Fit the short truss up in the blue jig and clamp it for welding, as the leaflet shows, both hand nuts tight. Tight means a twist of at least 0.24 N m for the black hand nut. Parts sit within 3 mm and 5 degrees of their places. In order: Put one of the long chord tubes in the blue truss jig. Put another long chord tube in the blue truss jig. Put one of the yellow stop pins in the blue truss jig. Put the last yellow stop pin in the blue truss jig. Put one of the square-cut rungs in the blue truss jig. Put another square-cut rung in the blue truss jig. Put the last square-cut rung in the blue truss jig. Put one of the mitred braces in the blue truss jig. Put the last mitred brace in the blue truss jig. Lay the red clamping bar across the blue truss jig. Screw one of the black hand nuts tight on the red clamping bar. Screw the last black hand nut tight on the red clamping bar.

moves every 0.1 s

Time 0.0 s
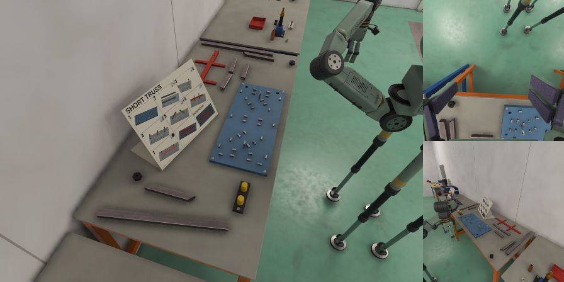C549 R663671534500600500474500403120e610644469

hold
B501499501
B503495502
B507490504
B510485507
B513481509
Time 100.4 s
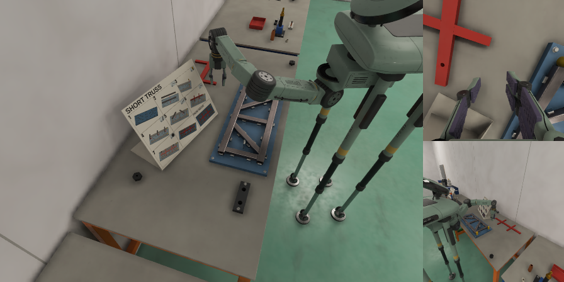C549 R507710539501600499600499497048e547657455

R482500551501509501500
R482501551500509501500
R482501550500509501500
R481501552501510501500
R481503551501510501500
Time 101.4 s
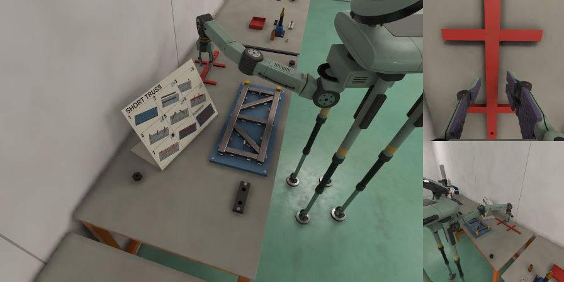C549 R492715584500600499595499469048e544666512

R497504502
hold
hold
R499508497
R499517494
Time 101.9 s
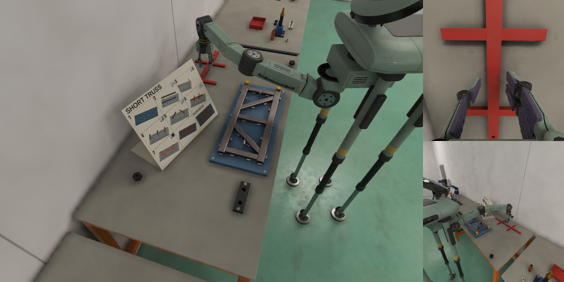C549 R491719584500600500595500469048e544668512

R499520495
R499516498
R500508500
hold
hold
hold
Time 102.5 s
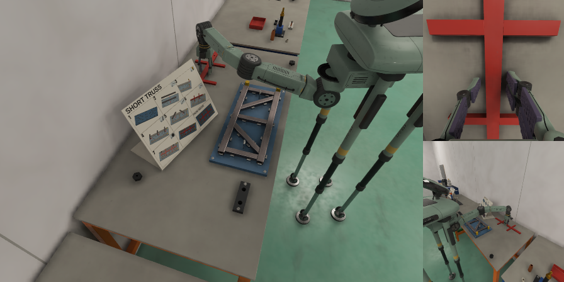C549 R491724583500600500595500469048e542671509

R500500500500500500470
hold
hold
hold
hold
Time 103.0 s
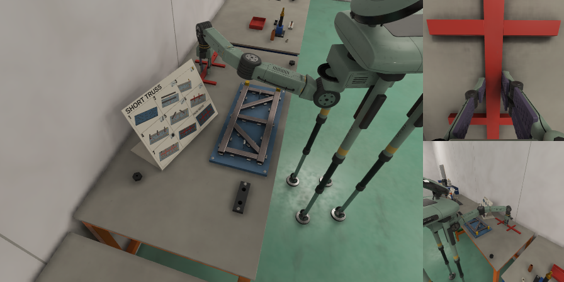C549 R491724583500600500595500469028e542671509

hold
hold
hold
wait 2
R500486500
R501471499
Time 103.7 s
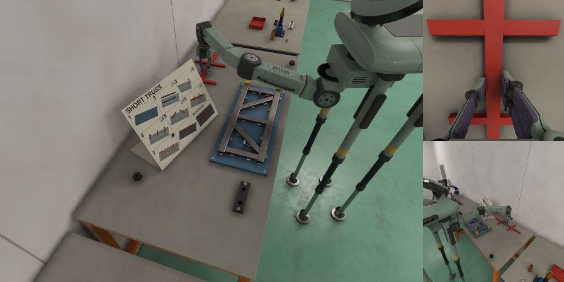C549 R491723583500600500595500469028e543670509

R510457496
R521452490
R533461483
R542474478
R546486475
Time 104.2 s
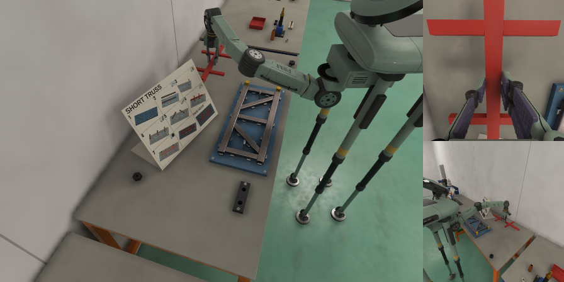C549 R504704577499600500595501469028e543658496

R548491473
R548495470
R547497468
R544498466
R542498464
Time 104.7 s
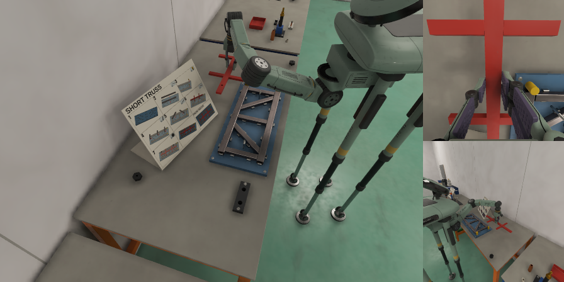C549 R529702560499600501595501469028e544653471

R538498460
R535498456
R530498453
R526498451
R520499448
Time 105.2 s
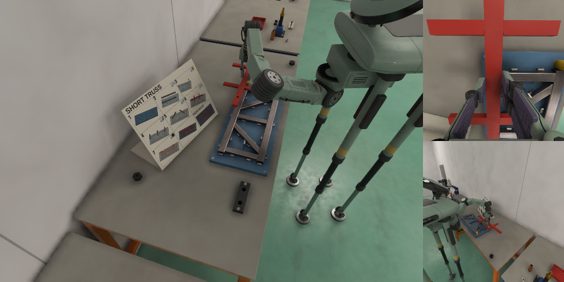C549 R546702536499600501595501469028e552652446

R515499446
R509498446
R505498445
R502498444
R499498445499500500500e542509459
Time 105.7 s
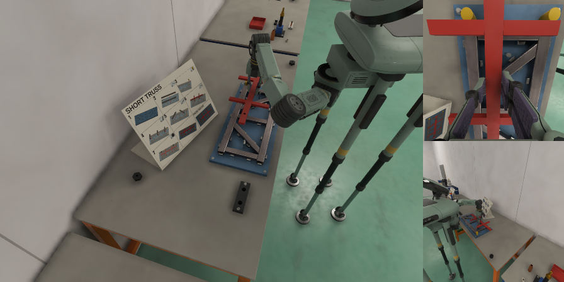C549 R551702507500600501595500468028e569660419

R497498445e548503462
R496498446e551499467
R495498451e549495474
R495499458e538501481
R496504473e521507489
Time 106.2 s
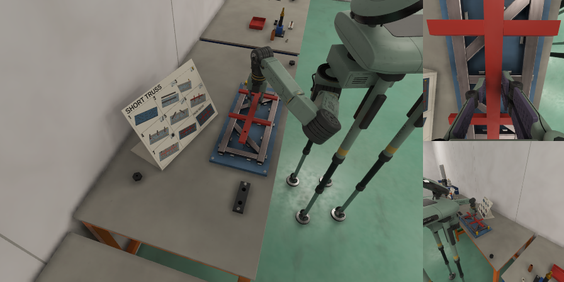C549 R549703480500600500595500468028e593661403

R497508487e509507494
R499506496
hold
hold
hold
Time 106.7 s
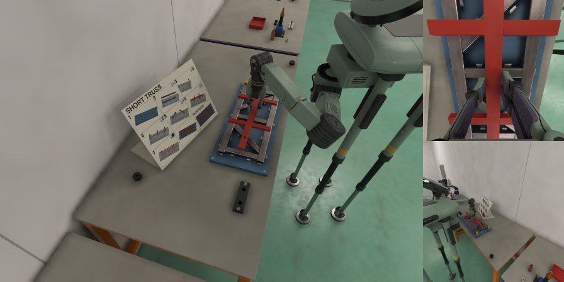C549 R548705476500600500595500468028e596663402

R500500501
R501503501
R501505500
R501504500
R500501500
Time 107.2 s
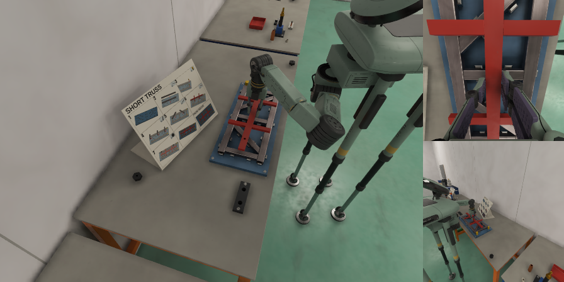C549 R549708476500600500595500468028e596664401

hold
hold
hold
R500502500
R501507500
R501508500
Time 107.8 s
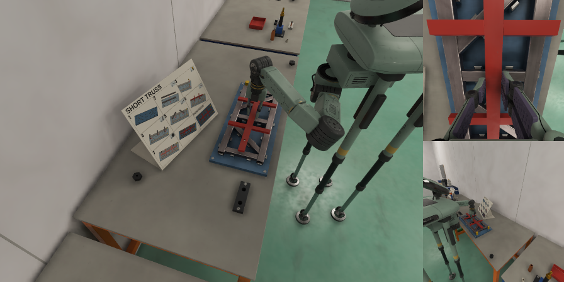C549 R549711476500600500595500468028e596665401

R500506500
R500504500
R500502500
R500500500
hold
hold
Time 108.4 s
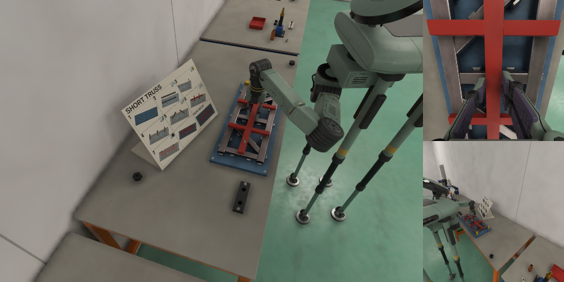C549 R548713476500600500595500468028e596667401

R501501500
R501503500
R500503500
R500503500
hold
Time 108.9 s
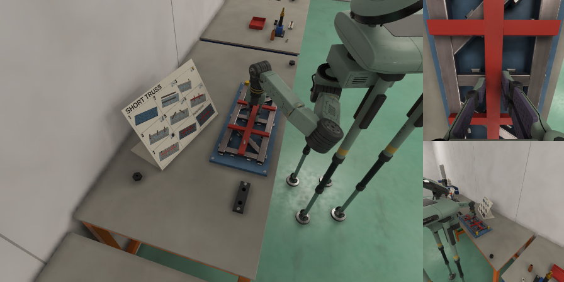C549 R549715476500600500595500468028e596668400

hold
R500500500500499500510
R500500500500499500509
R500501500500500500500
hold
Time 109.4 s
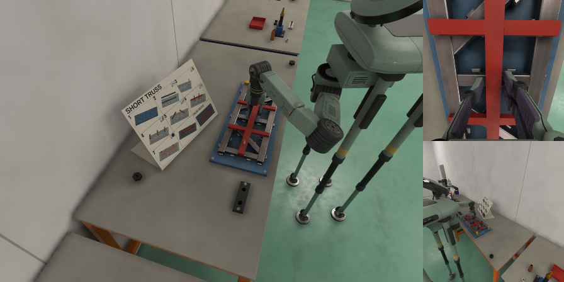C549 R548715476500600500595500469037e596668400

hold
hold
R500485500
R502472504500498500516
R512473519500490500500
R522482536500482500500
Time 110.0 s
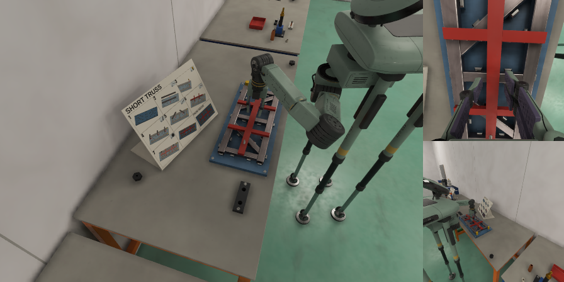C549 R551707480500600500597501475045e595662402

R527490546500478500500
R528496547500477499500e474476523
R529498548501476499500e464487526
R529500549501476500500e457494530
R529500549501476500500e452498537
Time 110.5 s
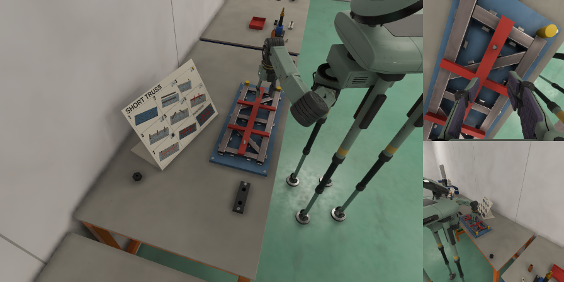C549 R566704505499600499598501518053e579649417

R528501548501476499500e451501543
R529500549501475499500e452499551
R529500549501476500500e457498557
R529500550501476500500e460499563
R529501549501476499500e465502567
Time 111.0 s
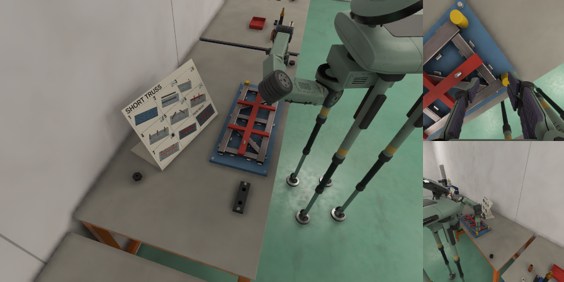C549 R581704531499600499581501559053e555648446

R529500549501475499500e471504571
R529500548501476500500e478507571
R529500549501476500500e484510574
R529500550501476500500e489514574
R529501550501476500500e498510571
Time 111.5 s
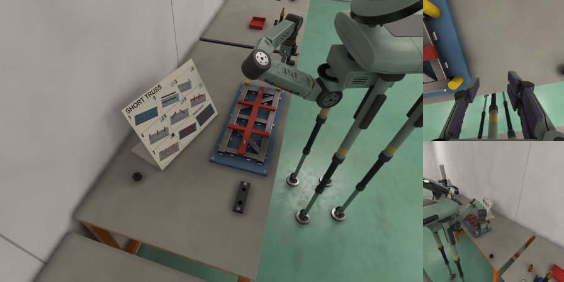C549 R597704558499600499546501589053e544651486

R529501548501476500500e505507565
R529500549501476500500e512502561
R528501549501476500500e515505557
R528503548501476500500e519503553
R527506547501477500500e523497546
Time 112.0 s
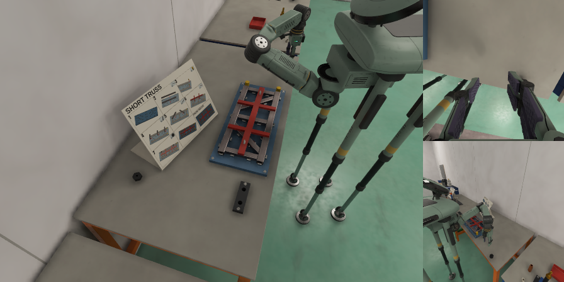C549 R613704584500600499502501600053e552653519

R525513544502479500500e524497540
R521519537502482500500
R514523525501487500500
R507523513501494500500
R502515505501498499500
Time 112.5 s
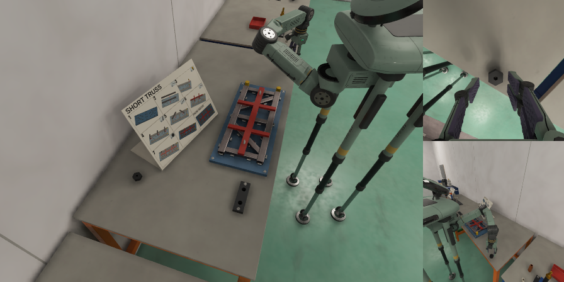C549 R623713600499600499475501597053e561654535

R500506501
R499501500501500500500
hold
R500501500
R500508501
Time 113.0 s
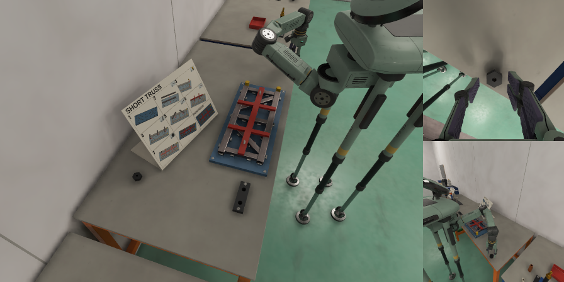C549 R623716601500600500474500596053e561655535

R500516502500501500500
R500517501
R500514500
R501508500
hold
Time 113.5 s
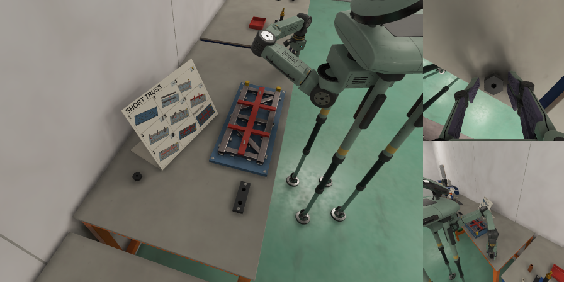C549 R623723601500600500475500597053e560658536

hold
hold
R499491500
R499482500
R500482500
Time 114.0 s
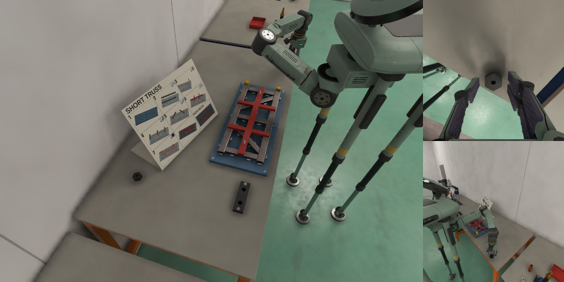C549 R623718601500600500474500597053e561656536

R501487500
R500493500
R500497500
hold
hold
R505500508500496500500
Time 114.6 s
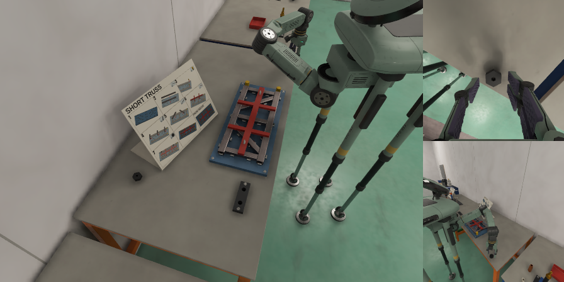C549 R623716601500600500474500597053e561654535

R509500517500491500500
R513500524500486500500
R516500528500483500500
R518500531500482500500e524503525
R518501531501482500500e524505524
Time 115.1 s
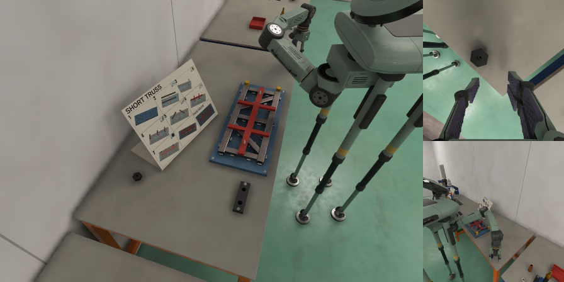C549 R630715614500600499451501587053e571654546

R516501529501483500500e526496519
R515501525500486500500e534474511
R512500520501488500500e534466504
R508498515502491500500e528472501
R503499508501495500500e515485500
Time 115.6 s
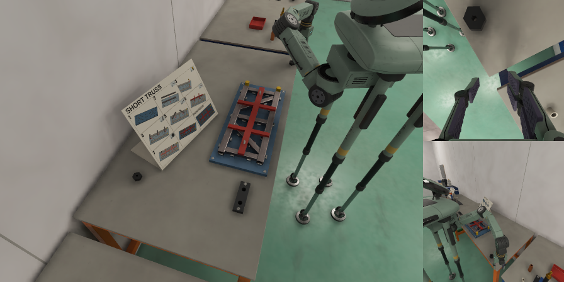C549 R638716627500600500430500572053e588644552

R501499503
hold
hold
R495500492500505500500e489502495
R490500483500510500500e478506490
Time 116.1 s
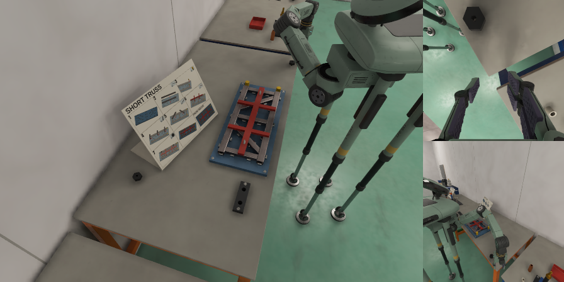C549 R636716625500600500433500574053e588643552

R486501475500514500500e469510486
R484500471500517500500e464515483
R483500469500518500500e463520482
R482500468499518500500e465523482
R483500470499517500500e471516481
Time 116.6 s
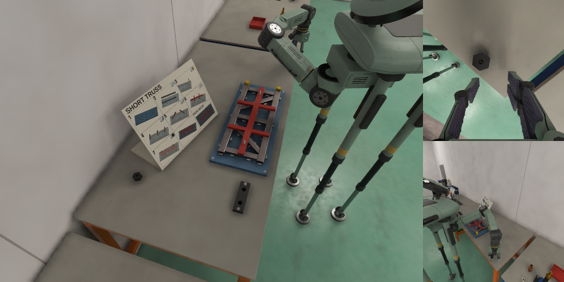C549 R627716609500600501460499591053e569652542

R485500474499515500500
R488500480499512500500
R491500485499509500500
R496501492
hold
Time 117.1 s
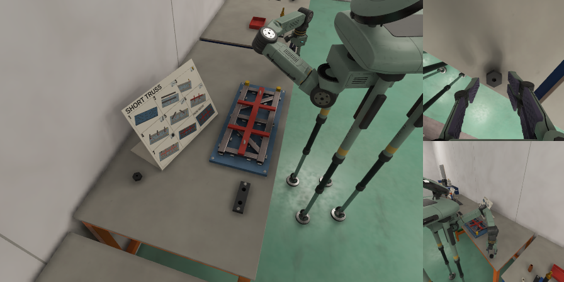C549 R623716601500600500475500597053e561653535

hold
R500500500
R500501500500501500500
R500508501
R501516502500500500500
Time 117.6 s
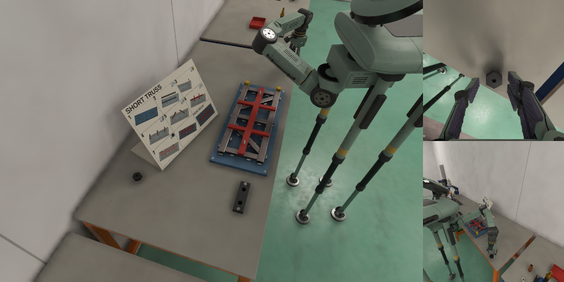C549 R623718601500600500476500597053e561654535

R501518501
R500514500
R500508500
hold
hold
hold
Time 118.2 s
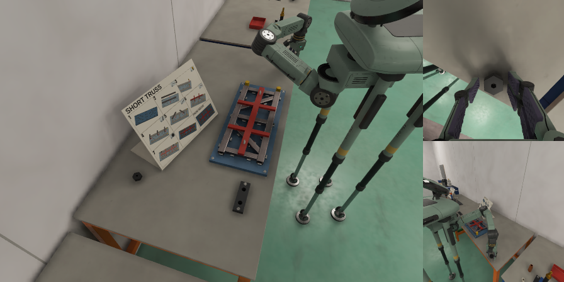C549 R623723601500600500475500597053e561656536

R500491500
R500483500
R500482500
R500486500
R500492500
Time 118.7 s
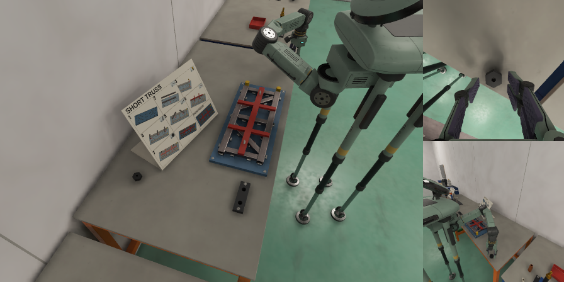C549 R623716601500600500475500597053e562653535

hold
hold
R499509500500499500500
R500517500
R500519500
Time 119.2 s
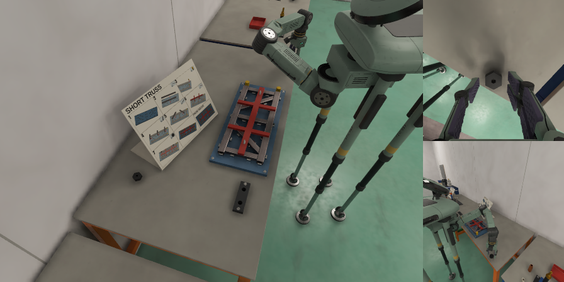C549 R623718601500600500474500597053e561654535

R500514500
R500508500
hold
hold
hold
R500500500500500500470
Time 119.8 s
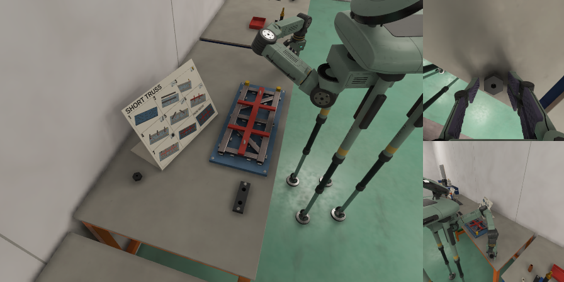C549 R623723601500600500474500597053e561656536

hold
hold
hold
hold
hold
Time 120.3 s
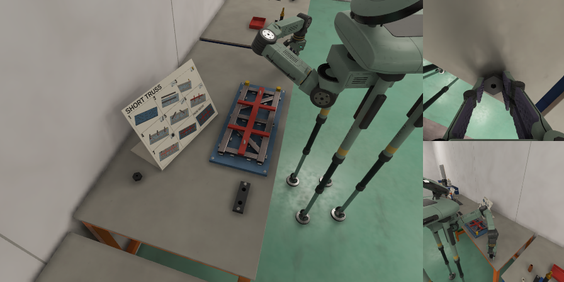C549 R623723601500600500474500597032e561656536

hold
hold
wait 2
R500486500
R499471499e501491496
R496461492500497500500e498488490
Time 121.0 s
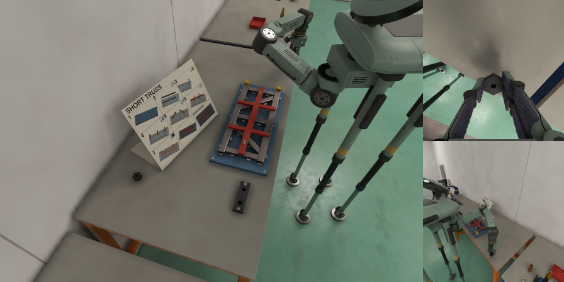C549 R623717601500600500474500597032e561654535

R491460483500494500500e492495485
R484468471499491500500e484498475
R479477460499487500500e480493463
R476488455499485500500e480491455
R475495453499485500500e481494451
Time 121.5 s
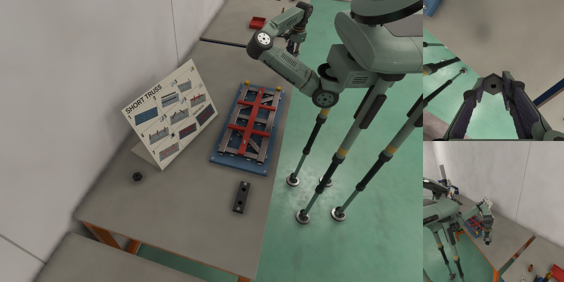C549 R613701582500600501454499589032e553650518

R475499452499485500500e482498448
R475500452499484500500e486496444
R475501452499484500500e496484436
R476501453499485500500e507473430
R476500452499485500500e514475427
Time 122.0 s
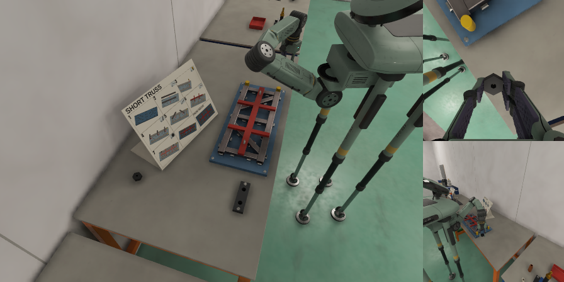C549 R599701556499600501430499572032e548643485

R475500451499484499500e517484428
R475501453499484499500e517495432
R475501453499484500500e519503435
R475500453499485500500e520511438
R475500452499485500500e522516440
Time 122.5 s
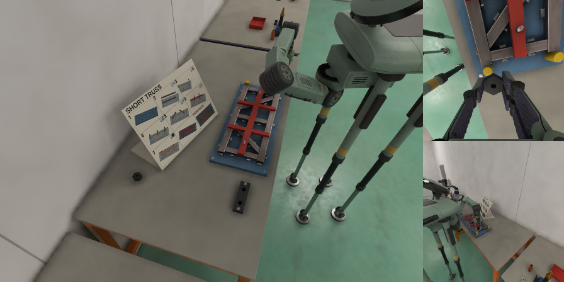C549 R585701530500600501413499549032e558642446

R475501453499484500500e527517443
R474501452499484500500e536514444
R475500452499485500500e538516449
R475500452499484500500e538520454
R475500453499484500500e542515461
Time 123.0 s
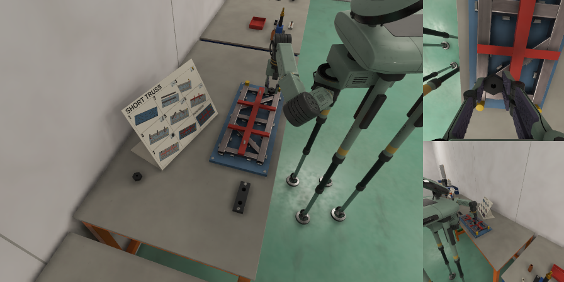C549 R572701504500600501402500521032e576652417

R474500453499484500500e552502466
R475500452499485500500e555496473
R475500452499485501500
R474500452499484501500
R475500453499485500500e535501488
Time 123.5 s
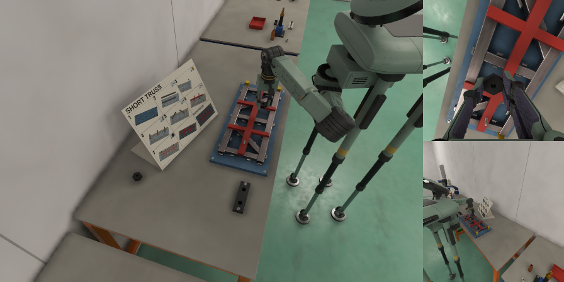C549 R558701478500600501400500491032e602656402

R475500453499485500500e535493493
R475500453499484501500e528496495
R474501452500484501500
R474501453500485500500
R475500453499485500500
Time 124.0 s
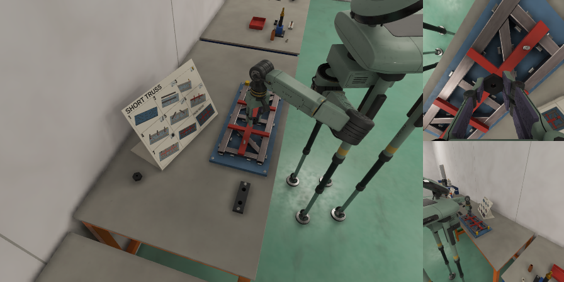C549 R544701453501600501407501463032e615656399

R475500454499485501500
R477500458499486501500
R480502463499488500500
R487506477499493500500e498506498
R494510490499497501500
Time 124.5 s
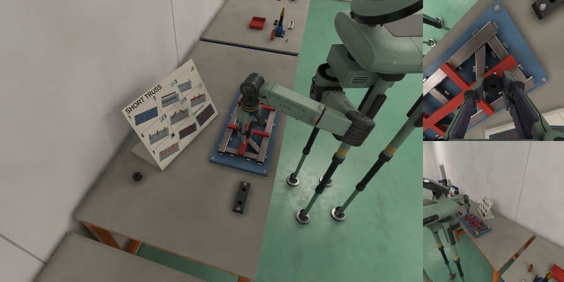C549 R535703435500600501416501445032e616657398

R498509497
hold
hold
hold
R499502501
R499505501
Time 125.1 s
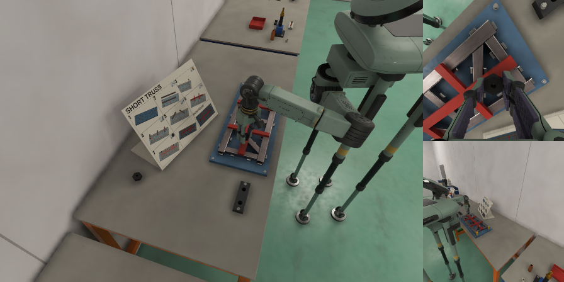C549 R534705435500600500416500445032e616658398

R500507501
R500507500
R500508499
R500508500
R500507500
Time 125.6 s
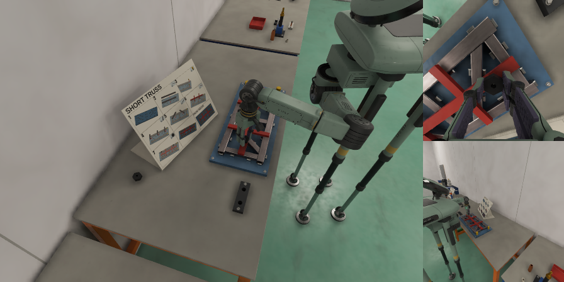C549 R534709435500600500416500445032e616660397

R500505500
R500503500
hold
hold
R499501500500523500500
R499501500500546500500
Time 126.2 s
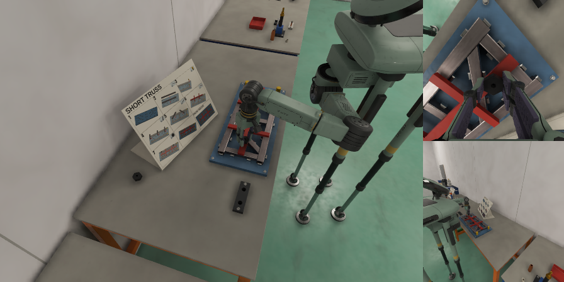C549 R535710435500600500410500457032e616661397

R499501500500554500500
R499501500500556500500e499505499
R499501500500555500500
R499501500500556500500e500497501
R499501500500555500500
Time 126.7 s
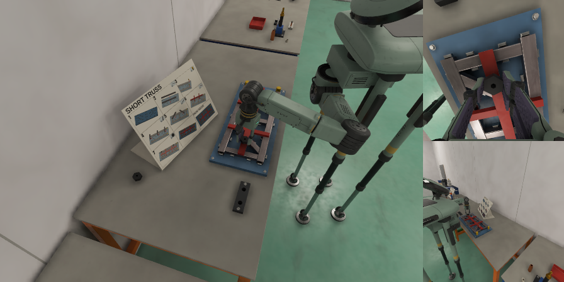C549 R535710435500600500423500564032e615665396

R499501500500555500500e500498500
R499501500500556500500e500496501
R499501500500556500500
R499501500500555500500e500500500
R499501500500556500500
